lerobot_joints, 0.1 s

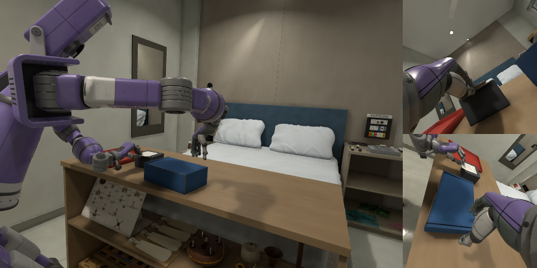R joints 119 46 -103 68 124 -64 -63, 586 -231 950, -2 -9 -100, 24 97 -9, 67, tips 15 6 125, 21 88 125, 4 88 126, -12 89 122. L joints 70 39 -97 110 -55 -97 108, 517 142 882, 85 20 -48, -47 -11 -88, 0, tips 15 -42 124, 21 -54 125, 3 -54 126, -12 -52 122. Torso joints 427. Base. Camera -109 -898 1192, 72 68 -15, 69 -72 6
{"right_j1.pos": 119.3, "right_j2.pos": 45.8, "right_j3.pos": -102.6, "right_j4.pos": 68.0, "right_j5.pos": 124.3, "right_j6.pos": -64.4, "right_j7.pos": -63.4, "right_grip.pos": 70, "right_thumb_x.pos": 15.4, "right_thumb_y.pos": 5.8, "right_thumb_z.pos": 124.7, "right_index_x.pos": 21.1, "right_index_y.pos": 88.4, "right_index_z.pos": 125.3, "right_middle_x.pos": 3.8, "right_middle_y.pos": 87.9, "right_middle_z.pos": 125.8, "right_ring_x.pos": -12.4, "right_ring_y.pos": 88.8, "right_ring_z.pos": 121.5, "left_j1.pos": 69.6, "left_j2.pos": 39.1, "left_j3.pos": -97.3, "left_j4.pos": 109.9, "left_j5.pos": -55.2, "left_j6.pos": -97.4, "left_j7.pos": 107.7, "left_grip.pos": 0, "left_thumb_x.pos": 15.2, "left_thumb_y.pos": -41.9, "left_thumb_z.pos": 124.1, "left_index_x.pos": 20.5, "left_index_y.pos": -53.7, "left_index_z.pos": 125.1, "left_middle_x.pos": 3.1, "left_middle_y.pos": -53.8, "left_middle_z.pos": 125.6, "left_ring_x.pos": -12.5, "left_ring_y.pos": -52.3, "left_ring_z.pos": 121.8, "t1.pos": 427.0, "forward.pos": 0.0, "left.pos": 0.0, "turn_left.pos": 0.0}

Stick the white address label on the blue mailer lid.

{"right_j1.pos": 119.3, "right_j2.pos": 45.9, "right_j3.pos": -102.6, "right_j4.pos": 68.2, "right_j5.pos": 124.3, "right_j6.pos": -64.3, "right_j7.pos": -63.3, "right_grip.pos": 70, "right_thumb_x.pos": 15.4, "right_thumb_y.pos": 5.7, "right_thumb_z.pos": 124.7, "right_index_x.pos": 21.1, "right_index_y.pos": 89.0, "right_index_z.pos": 125.4, "right_middle_x.pos": 3.8, "right_middle_y.pos": 87.8, "right_middle_z.pos": 125.8, "right_ring_x.pos": -12.4, "right_ring_y.pos": 88.2, "right_ring_z.pos": 121.5, "left_j1.pos": 68.7, "left_j2.pos": 39.4, "left_j3.pos": -97.6, "left_j4.pos": 114.2, "left_j5.pos": -56.6, "left_j6.pos": -100.0, "left_j7.pos": 104.7, "left_grip.pos": 0, "left_thumb_x.pos": 17.1, "left_thumb_y.pos": -56.9, "left_thumb_z.pos": 118.4, "left_index_x.pos": 20.1, "left_index_y.pos": -44.1, "left_index_z.pos": 121.3, "left_middle_x.pos": 4.0, "left_middle_y.pos": -46.8, "left_middle_z.pos": 122.3, "left_ring_x.pos": -11.5, "left_ring_y.pos": -48.2, "left_ring_z.pos": 119.8, "t1.pos": 427.0, "forward.pos": -0.1, "left.pos": -0.1, "turn_left.pos": 0.0}
